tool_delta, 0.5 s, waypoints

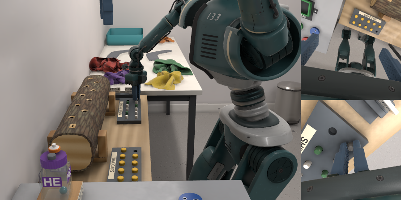R -67 539 1545, -1 100 0, 57 0 82, 11. L -102 87 818, 0 100 0, -18 0 98, 110. Base. Camera 571, 0 34 94, 100 0 0

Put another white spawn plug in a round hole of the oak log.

R500499478500500500495 L500500500
